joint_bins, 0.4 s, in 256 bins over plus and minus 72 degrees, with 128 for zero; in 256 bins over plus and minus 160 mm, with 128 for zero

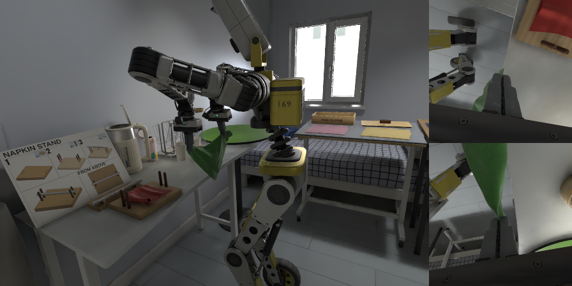R joints 105 28 -109 135 -82 87 22, 257 -130 943, -5 -27 -96, 99 -16 0, 2. L joints 118 39 -122 133 97 -66 -8, 304 134 942, 0 1 -100, 100 -9 0, 2. Torso joints 411. Base. Camera -188 1001 1240, 39 -88 -28, -92 -38 -7

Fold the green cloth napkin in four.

116 131 116 108 110 119 109 5 112 111 122 100 118 132 122 2 128 128 128 128
